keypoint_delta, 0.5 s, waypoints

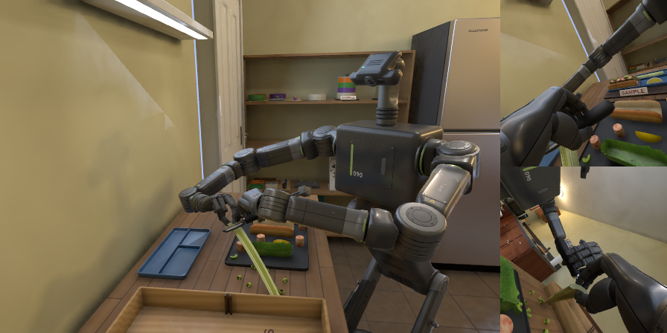R -57 407 875, 48 50 -72, 53 -82 -21, 7, tips 15 33 124, 23 55 125, 6 55 126, -10 43 56, -22 42 51. L 15 386 879, -3 83 55, 45 51 -74, 19, tips 15 -30 123, 22 -65 126, 4 -64 126, -11 -64 122, -24 -51 106. Base. Camera 1404, 0 26 97, 100 2 0

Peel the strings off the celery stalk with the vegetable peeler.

R500500500504494499496506502t500513496i499496498m500495498r500500500l500500500 L495503500501494505515510485t501473489i499512496m500509496r500506498l500500500 B500500500
